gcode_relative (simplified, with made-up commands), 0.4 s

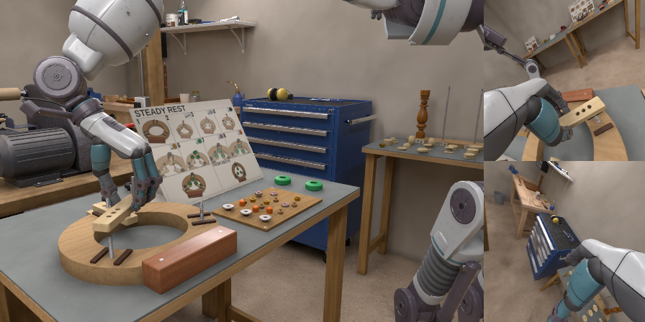R 598 54 573, 0 0 -100, 100 0 0, 119, tips 21 -14 152, 30 130 154, 6 130 155. L -187 849 127, 2 -3 -100, 21 98 -2, 26, tips 21 -34 153, 34 -81 155, 9 -81 154. Base. Camera -887 663 373, 97 -5 -24, -5 -100 0

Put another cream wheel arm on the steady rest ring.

T2 G91 G1 X-8.3 Y6.7 Z-11.9 A1.1 B0.3 C0.1 S11.4
